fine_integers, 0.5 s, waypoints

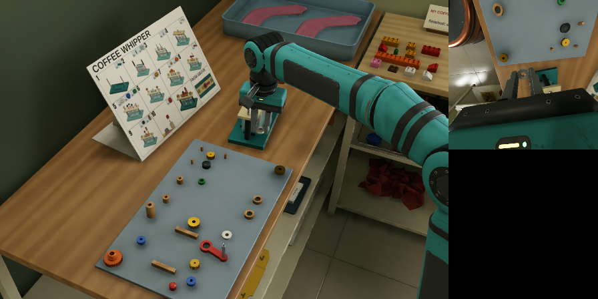R 460 -504 144, 0 0 -100, 97 -22 0, 22. Camera 458 527 980, 7 -74 -67, -100 -10 1
45986,-50388,14417,-24535,-19559,-27,2212

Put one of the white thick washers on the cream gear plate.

49451,-59747,18252,-24586,-19578,-7,11
